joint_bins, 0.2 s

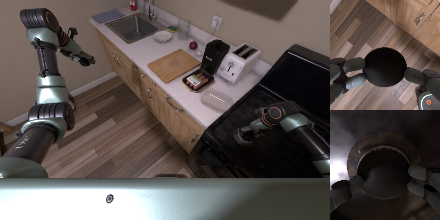R joints -11 56 107 54 -89 104, 381 -450 942, 0 0 -100, 0 -100 0, 59, tips 0 -38 138, 12 38 140, -12 38 140. L joints 51 23 76 20 -104 68, 681 406 1178, 40 2 -91, -24 -96 -12, 48, tips 0 33 132, 12 -33 134, -12 -32 133. Torso joints 834. Base. Head 0 57. Camera 124 -1 1582, 54 0 -84, 0 -100 0

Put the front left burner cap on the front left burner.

130 125 126 126 126 125 89 128 128 128 128 128 128 128 128 128 128 128 128 128 128 128 68 128 128 128 128 128 128 128 128 128 128 128 128 128 128 128
